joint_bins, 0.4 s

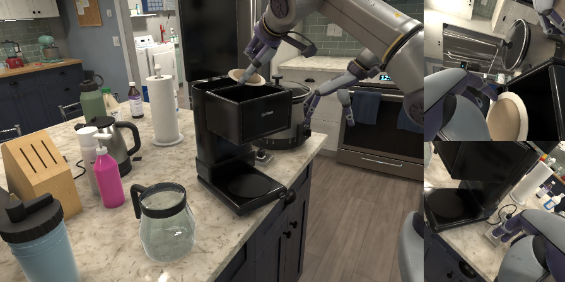R joints -39 -9 122 -46 57 58, 372 -183 207, -1 1 -100, 100 -4 -1, 106, tips 16 -12 136, 28 115 137, 6 116 138, -18 116 134. L joints -38 34 36 1 67 -67, 575 -16 382, 63 -8 -78, -5 99 -14, 48, tips 17 -2 137, 27 -101 138, 5 -32 78, -11 -28 70. Camera 358 709 535, 38 -83 -41, -92 -39 -6

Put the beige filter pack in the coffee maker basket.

128 128 128 128 128 128 255 128 128 128 128 128 128 128 128 128 128 128 128 133 134 129 132 135 126 79 128 128 128 128 128 128 128 128 128 128 128 128
